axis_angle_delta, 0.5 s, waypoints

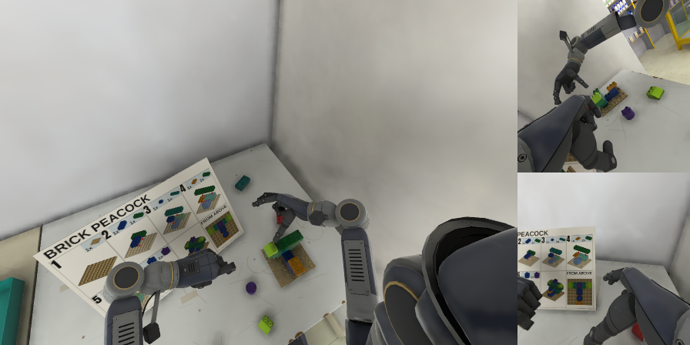R 377 -119 143, -2 69 -72, 96 21 17, 96, tips 15 -12 123, 24 106 124, 6 106 125, -10 40 66, -21 39 59. L 280 40 77, 3 -34 -94, -9 94 -34, 29, tips 16 -16 107, 16 -77 107, 6 -44 74, -10 -40 66, -21 -39 59. Base. Head -15 50. Camera 105 -21 711, 61 -17 -77, -27 -96 0

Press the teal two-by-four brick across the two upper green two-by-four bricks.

right position: 7.2 0.4 -1.5; rotation: -0.65 -0.17 0.74 8.3; gripper: 6.0; thumb: 0.0 2.3 0.1; index: 0.0 -2.6 0.1; middle: 0.0 -2.1 0.0; ring: 0.0 0.1 -0.1; little: 0.0 0.0 0.0
left position: 0.0 0.0 0.0; gripper: 2.9; thumb: 0.0 0.0 0.0; index: 0.0 0.1 0.0; middle: 0.0 0.0 0.0; ring: 0.0 0.0 0.0; little: 0.1 0.0 -0.1
head: 0.1 0.0
